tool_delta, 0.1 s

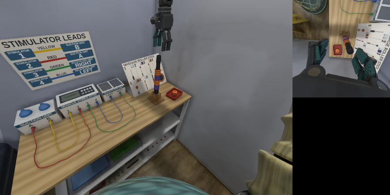R 87 170 658, 0 100 1, -43 -1 90, 80. Head -9 40. Camera 615, 0 64 76, 100 0 0

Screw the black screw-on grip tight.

R506484500501501492500 E500500
